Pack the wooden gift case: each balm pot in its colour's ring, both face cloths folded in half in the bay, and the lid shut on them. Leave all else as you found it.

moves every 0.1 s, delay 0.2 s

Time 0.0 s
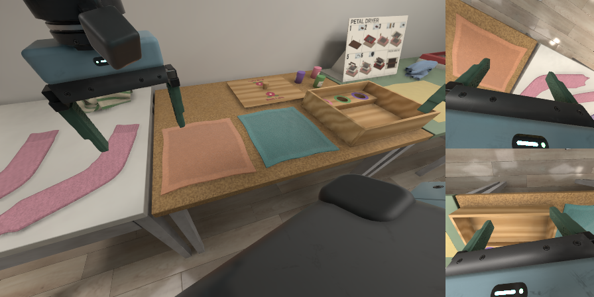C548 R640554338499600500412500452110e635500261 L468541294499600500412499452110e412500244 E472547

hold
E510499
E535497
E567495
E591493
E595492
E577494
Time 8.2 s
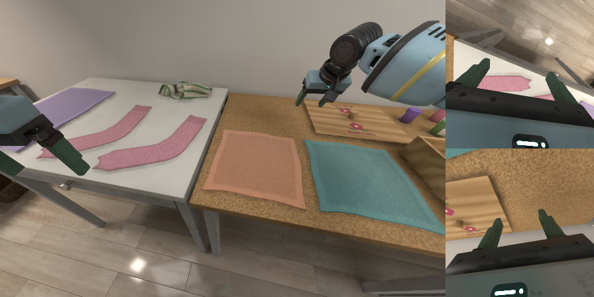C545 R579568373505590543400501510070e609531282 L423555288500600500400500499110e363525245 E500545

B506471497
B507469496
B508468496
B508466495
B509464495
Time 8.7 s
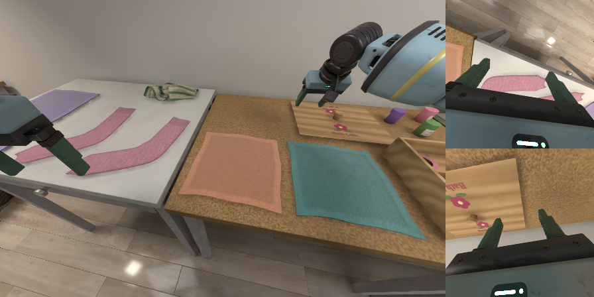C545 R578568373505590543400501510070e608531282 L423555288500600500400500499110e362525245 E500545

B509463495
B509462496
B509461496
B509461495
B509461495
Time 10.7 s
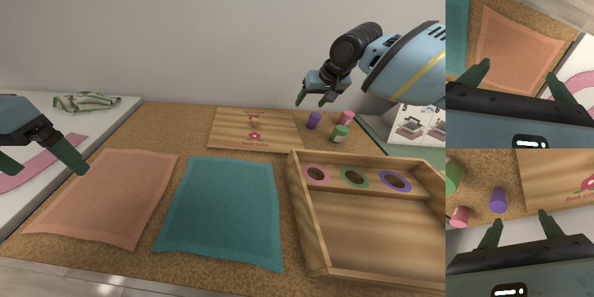C545 R578568373505590543400501510070e608531282 L423555288499600500400499499110e363525245 E500545

B504485498
B503488499
B502491499
B501495499
hold
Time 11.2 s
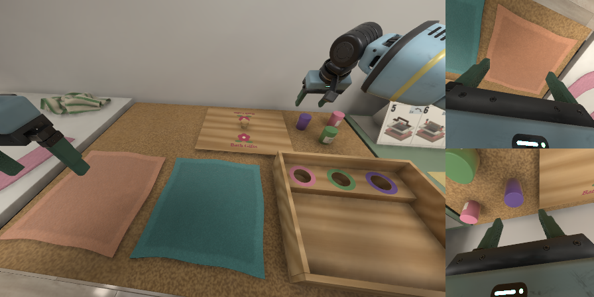C545 R578568373505590543400500510070e609531282 L423554288499600500400499499110e363525245 E500545

hold
R499517499
R500534498499500501500
R501540499
R500531500500500500500
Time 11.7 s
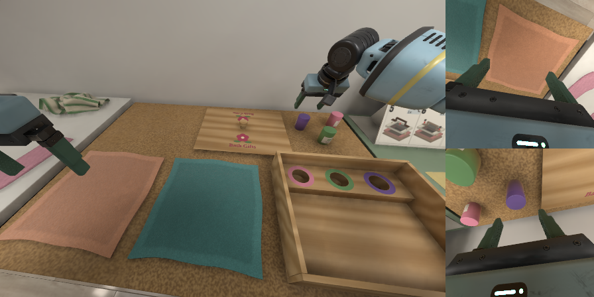C545 R578573373505591542400501510070e611532282 L423555288500600500400500499110e364525246 E500545

R499518499
hold
R500500500
hold
hold
hold
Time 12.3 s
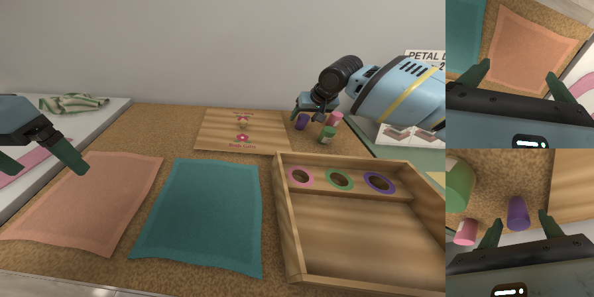C545 R578584373504591542400500510070e612538282 L423555288500600500400500499110e364525245 E500545

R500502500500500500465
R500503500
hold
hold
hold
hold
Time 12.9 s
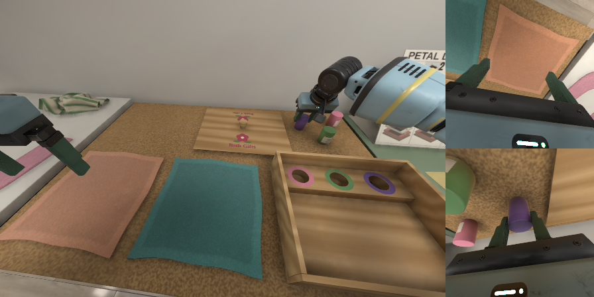C545 R578585373504591542400500510041e612539282 L423555288500600500400500499110e364525245 E500545

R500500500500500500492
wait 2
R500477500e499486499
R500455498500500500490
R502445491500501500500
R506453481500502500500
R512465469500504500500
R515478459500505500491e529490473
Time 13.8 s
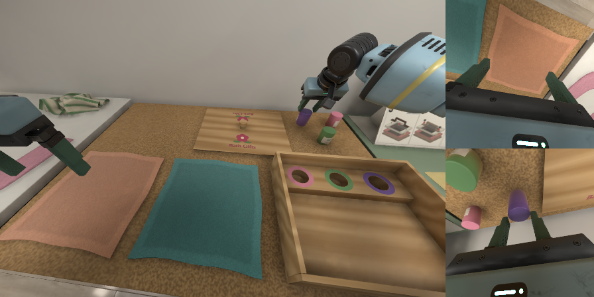C545 R579570371505591542401500510041e612532281 L423555288500600500400500499110e364525245 E500545

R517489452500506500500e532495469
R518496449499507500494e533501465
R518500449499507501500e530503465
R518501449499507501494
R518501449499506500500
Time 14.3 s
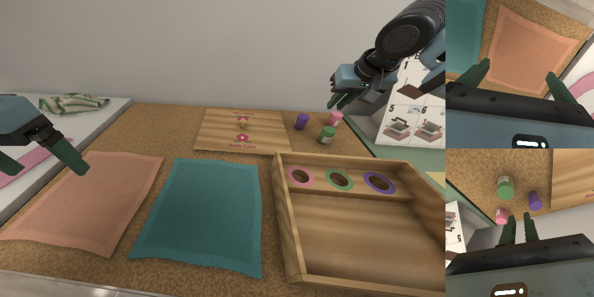C545 R586559352508590542402500519017e627528267 L423555288500600500400500499110e364525245 E500545

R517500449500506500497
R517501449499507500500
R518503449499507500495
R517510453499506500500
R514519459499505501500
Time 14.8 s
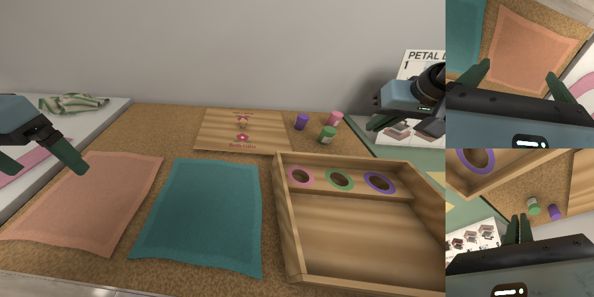C545 R595558325513590541405500530004e640531247 L423554288500600500400500499110e364525245 E500545

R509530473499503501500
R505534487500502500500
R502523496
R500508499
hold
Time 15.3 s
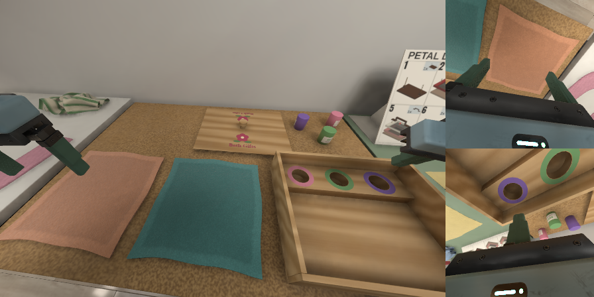C545 R603570304517590539408500539000e646538230 L423554288500600500400500499110e364525245 E500545

hold
R496486512499498500524
R491474525499497500532e492485528
R486480538500496500500e489482535
R484494545500495500522e486489539
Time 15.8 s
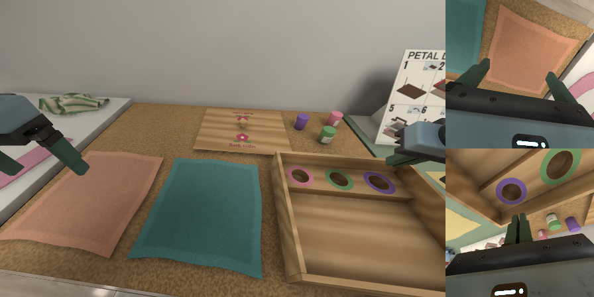C545 R602568307516591539407500538010e646538231 L423554288499600500400499499110e364525246 E500545

R483503548500494500500e484493539
R483504549501493500508
R483503549501493500500
R483503549500494500507
R483503549500494500500
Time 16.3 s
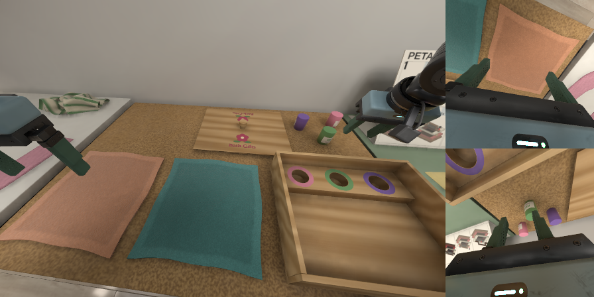C545 R593566332512591540404500528047e638532252 L423555288499600500400499499110e364525245 E500545

R482503549501494500508e473497534
R482504549501494499500e471497532
R483503549501493499508e468498532
R483503549501493500500e466499530
R484503546501494500500
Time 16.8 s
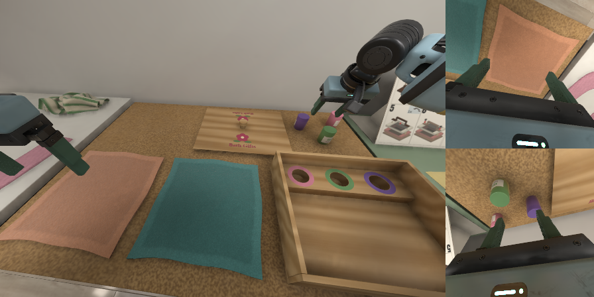C545 R583567358507591541401501517068e623530271 L423554288499600500400499499110e364525245 E500545

R490502529
R497501510
hold
hold
hold
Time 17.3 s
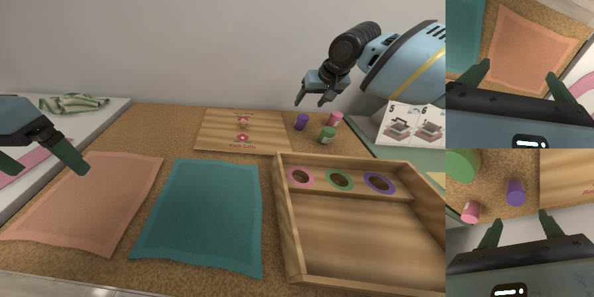C545 R578568373505591542401500510070e609531282 L423555288500600500400500499110e364525245 E500545

hold
hold
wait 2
R500518500
R500535499
R501540499
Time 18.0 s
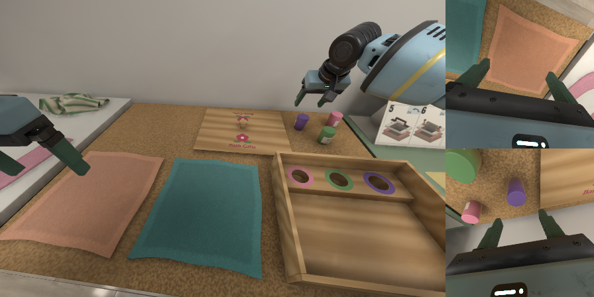C545 R578568373505591542401500510070e610531282 L423555288500600500400500499110e364525245 E500545

R500532500
R499518500
R499506500
Re500496500
R500500499
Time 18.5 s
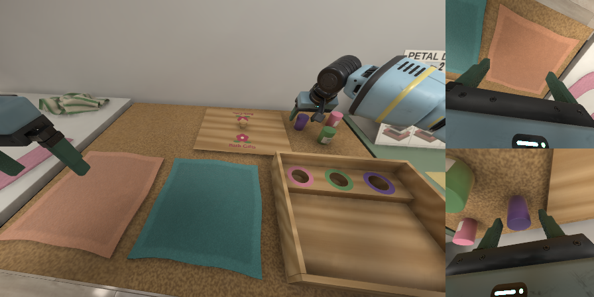C545 R578584373505591542401500510070e611538282 L423555288500600500400500499110e364525245 E500545

hold
R500499500500500500465
R500501500
R500502500
R500502500
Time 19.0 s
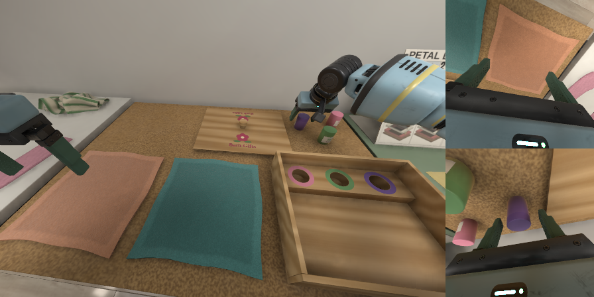C545 R578584373505591542401500510064e612537282 L423554288500600500400500499110e364525245 E500545

hold
hold
R500479500500500500492
R501457499500500500490
R503445492500501500500
R506451482500502500500e508477491
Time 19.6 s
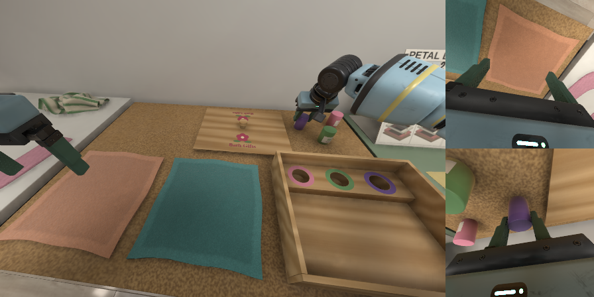C545 R578582373505591542401500510041e611536282 L423554288500600500400500499110e364525245 E500545

R511462469500504500500e520481481
R515476458500505501500e530491473
R518490452500506500500e533498469
R519496450499507500500e532502467
R519500449499507500500e530504466
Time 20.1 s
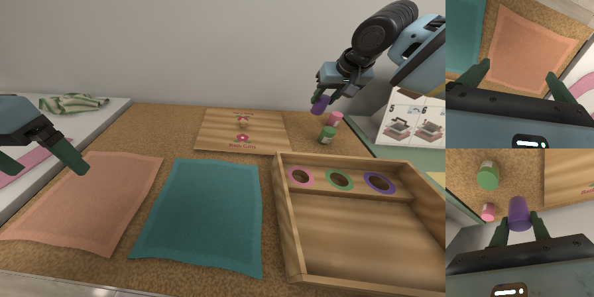C545 R582559360506590542401500515041e619527274 L423555288500600500400500499110e364525245 E500545

R518501449499506501500e528505464
R518501448500506501500e526506462
R518501448499507500500e523508463
R518500448499507500500e521508461
R518502449499507500500e519510460
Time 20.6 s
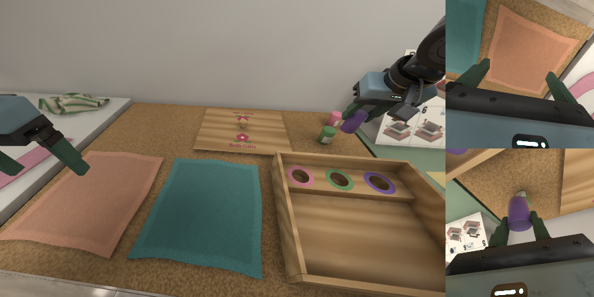C545 R592558333511590541404500527041e635529255 L423555288500600500400500499110e364525245 E500545

R517509453500506500500e516512460
R515518459500505500500
R510529473499503500500
R505534487499502500500
R501523496
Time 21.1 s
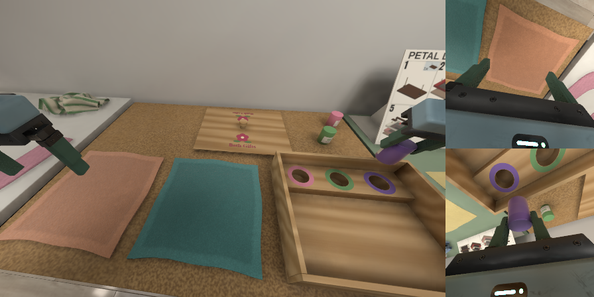C545 R602562308516590540407500538041e645535234 L423554288500600500400500499110e364525245 E500545

R500508499
hold
hold
hold
R502506498
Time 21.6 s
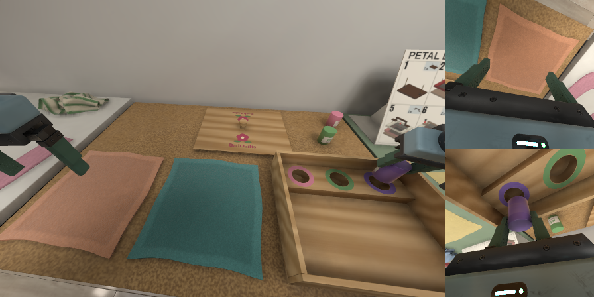C545 R603572304517591539408500539041e646538229 L423554288500600500400500499110e364525245 E500545

R504513496
R504517497
R501517499
R500517499
R500518500
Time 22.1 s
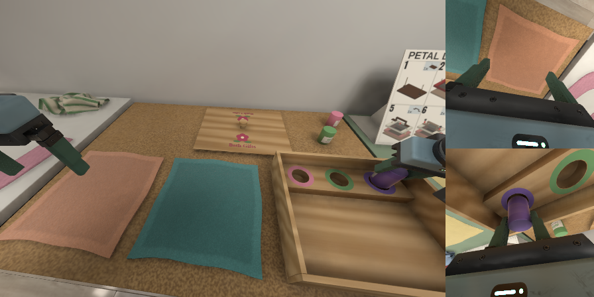C545 R604577303517590539408500539041e647540227 L423554288500600500400500499110e364525245 E500545

R500511500
hold
hold
R500501500500500500521
hold
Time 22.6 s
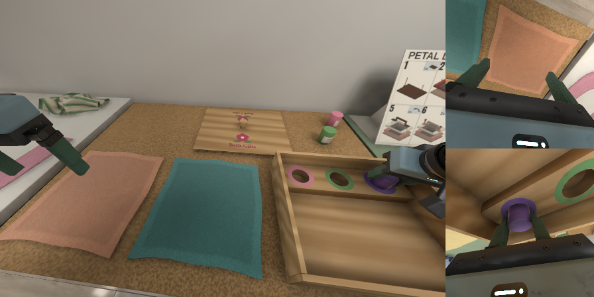C545 R604582303517590539408500539041e647541226 L423554288500600500400500499110e364525245 E500545

hold
hold
R500487500
R500466500
R498453506500499500500
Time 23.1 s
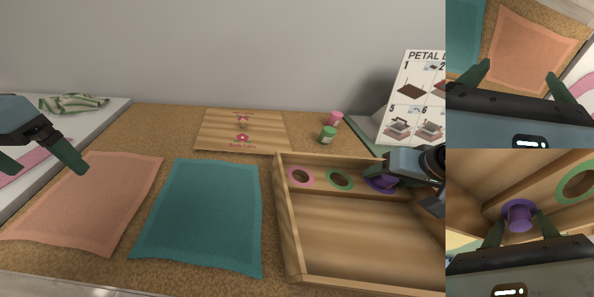C545 R604583303517590539408500539062e647541225 L423554288500600500400500499110e364525245 E500545

R496453515500498501500
R494467529499497500503e492482529
R491487542500496500500e489486536
R489501551500495500500e486490539
R489509553500494500500e484494539
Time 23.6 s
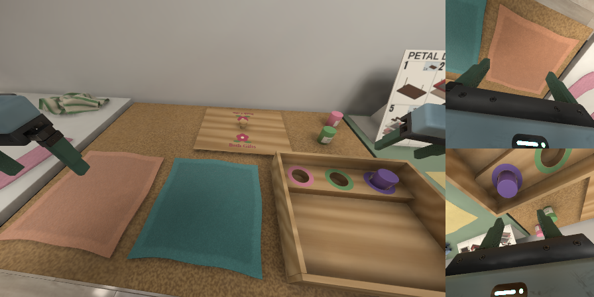C545 R603563309515591539407500536065e645535234 L423554288499600500400499499110e364525246 E500545

R489509553501494499503e482495538
R489510552501494499500e481498536
R489510553501494500500e479498535
R489510553500494500500e476498535
R491507541500495500500
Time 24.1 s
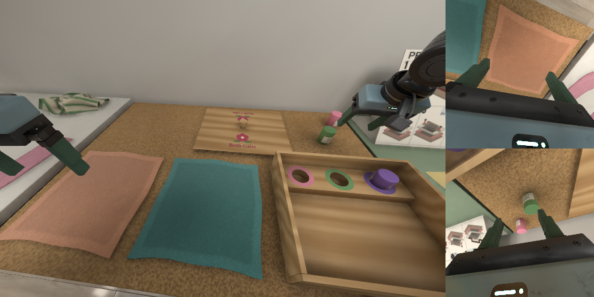C545 R596565337512591540404500527068e636531255 L423554288499600500400499499110e364525245 E500545

R496504519
R500501504501500500503
hold
R500501500
hold
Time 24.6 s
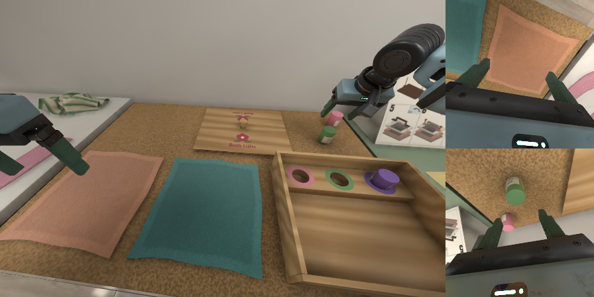C545 R593568353509591541402500521070e628531266 L423554288499600500400499499110e364525245 E500545

hold
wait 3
R500518497
R500535495
R501539496
R500531499
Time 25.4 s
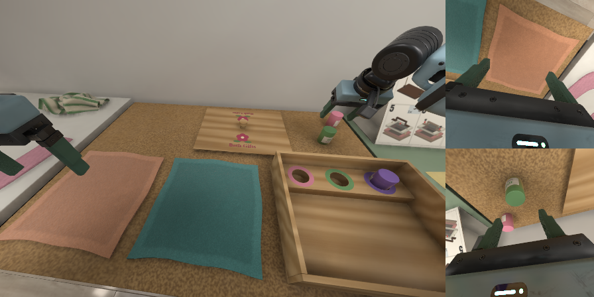C545 R593571353509591541402500521071e628532266 L423554288500600500400500499110e364525245 E500545

R499518500
R500506500
hold
hold
hold
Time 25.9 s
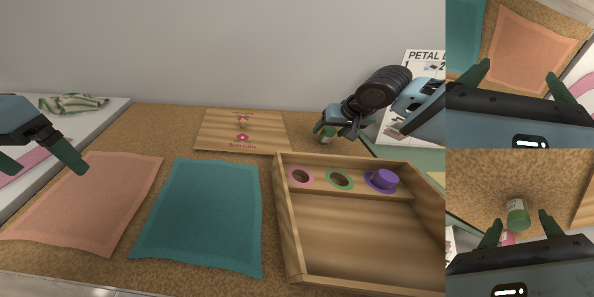C545 R593584352509591541402500521071e630538265 L423554288500600500400500499110e364525245 E500545

hold
R500501500500499500464
R500502500
hold
hold
hold
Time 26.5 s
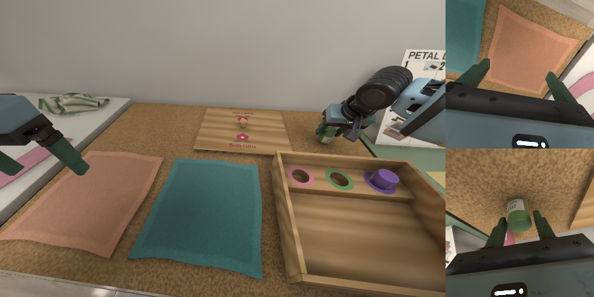C545 R593585352508591541402500520044e630538265 L423554288500600500400500499110e364525245 E500545

hold
R499501500500500500492
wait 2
R500478500e499489501
R499457498500500500490e497481501
R497447491e500479496
R494453481
R490464469500499500500
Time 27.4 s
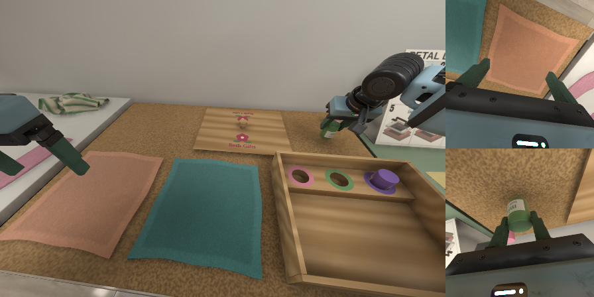C545 R593579352508591541402500520041e629534265 L423554288499600500400499499110e364525245 E500545

R487477459
R485489453500499500500
R484496450500498500500
R484500449e513498477
R484502450499498501500
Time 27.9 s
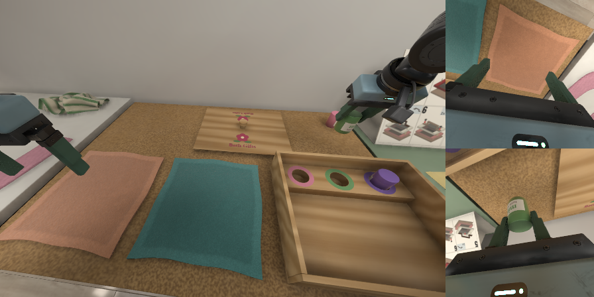C545 R587559334508590542402500519041e634529257 L423554288500600500400500499110e364525245 E500545

R485509454
R487519461499499500500
R492530475
R496534487
R498523495
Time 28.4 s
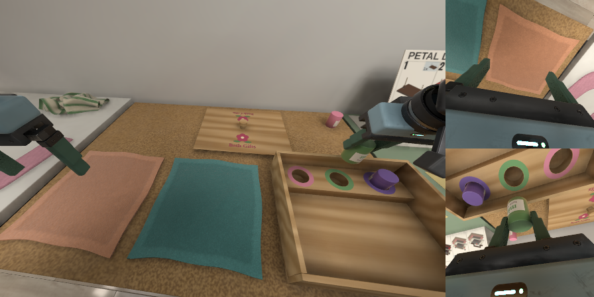C545 R580563309507590542401500516041e640531247 L423555288500600500400500499110e364525245 E500545

hold
hold
hold
R500500500
R500501500
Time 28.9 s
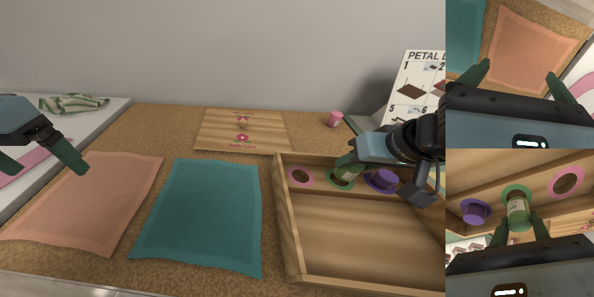C545 R578573305507591541401500516041e641534245 L423555288500600500400500499110e364525245 E500545

R501506501
R502511501
R501515500
R501517499
R500518499500499500500
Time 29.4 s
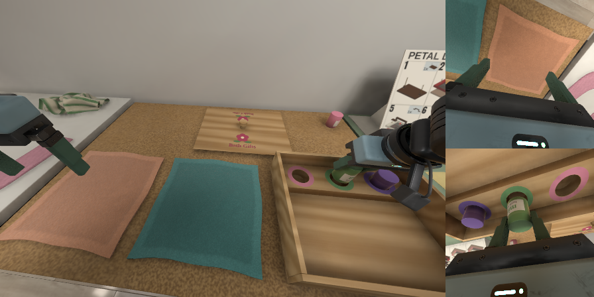C545 R579576306507591541401500516041e641535245 L423555288500600500400500499110e364525245 E500545

R500518501
R500510500
R500503500
hold
hold
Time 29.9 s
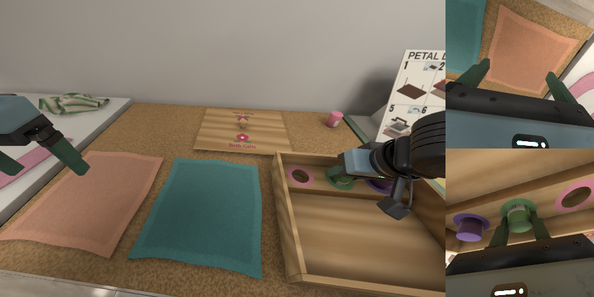C545 R579583306506591542401500515041e642538244 L423555288500600500400500499110e364525245 E500545

R500502500500500500521
hold
hold
hold
R500487500
R500464500e498485501
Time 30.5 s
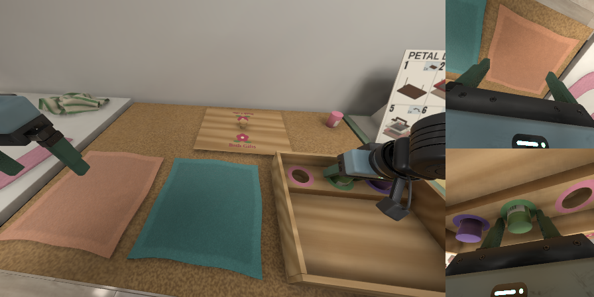C545 R579584306506591542401500515062e642538244 L423555288500600500400500499110e364525245 E500545

R502450506e496480504
R507452516500501500500e494483508
R514467529499502500500e494490511
R520486542500502500500e493495513
R523501549500502500503
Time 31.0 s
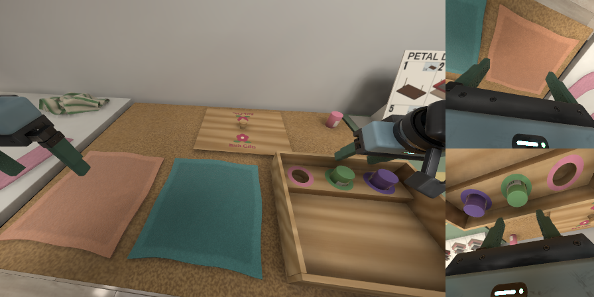C545 R580566309507591542401500515062e641532246 L423555288500600500400500499110e364525246 E500545

R524506551500502500500
R524506551501502499500
R524506552501502499500
R524506552501502500500e485497523
R524506551501503500500
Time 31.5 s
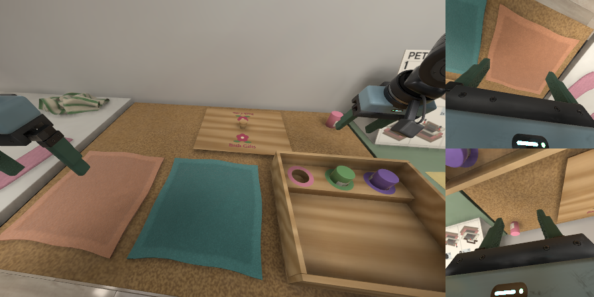C545 R592564334508591541402500519065e636531254 L423555288499600500400499499110e364525245 E500545

R525505551501503499504
R524507551
R523506548501502499500
R521505544
R518504539501502499500
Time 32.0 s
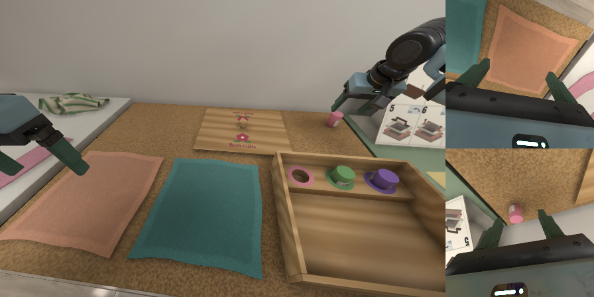C545 R604566362509591540403500523069e626531269 L423554288499600500400499499110e364525245 E500545

R511504525
hold
R502500501
hold
R500502501
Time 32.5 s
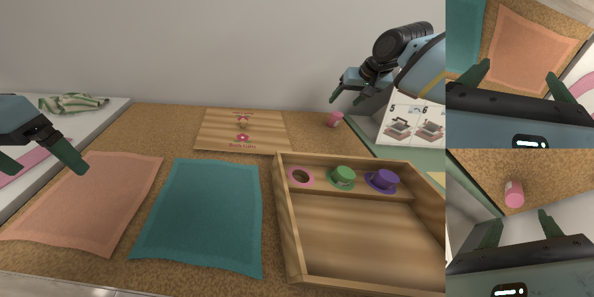C545 R612568377511591540403500526069e614532279 L423554288499600500400499499110e364525245 E500545

R501516500e504505498
R503532499e507511496
R504538499e506514498
R501533500
R499520500
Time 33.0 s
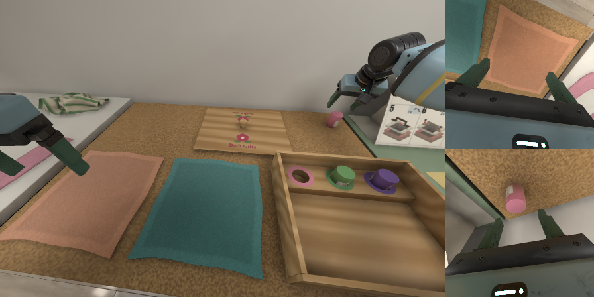C545 R612575377511591541403500526069e615534279 L423554288500600500400500499110e364525245 E500545

hold
hold
hold
hold
R500501500500500500466
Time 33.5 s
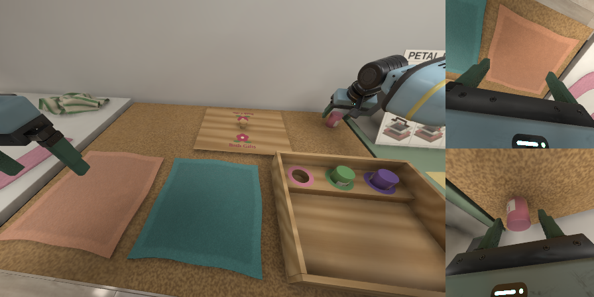C545 R612584377511591541403500526069e616538279 L423555288500600500400500499110e364525245 E500545

R500502500
hold
R500501500
R500501500
hold
R500501500500500500493
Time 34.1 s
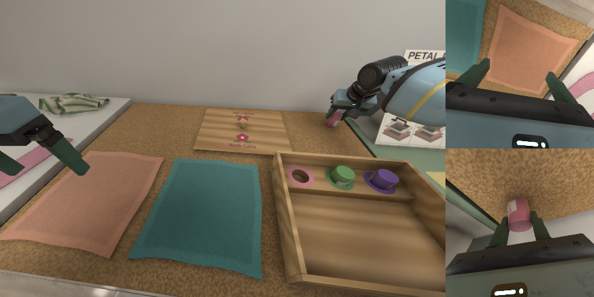C545 R613585377511590541403500526041e616538279 L423555288500600500400500499110e364525245 E500545

R500501500500500500504
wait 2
R500477500
R498454498499500500490
R491444491500498500500
R484452482500497500500e508477490
R476465472500496500500
R468480463500495501500
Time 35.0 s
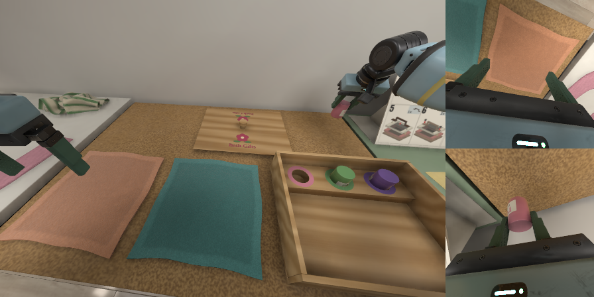C545 R611570376511591541403500524040e616532278 L423555288500600500400500499110e364525245 E500545

R464492459500494501500
R463497458499493500500
R462500457499493500500e515498482
R462501457499493501500
R462501457500493501500
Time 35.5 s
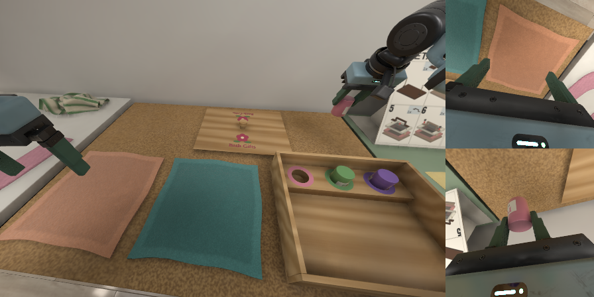C545 R597559359507590542401500516040e626528268 L423555288500600500400500499110e364525245 E500545

R462501457500493501500
R462500457499493501500
R461500457499493500500e501495497
R461500457499493500500e499492499
R461501457499493501500
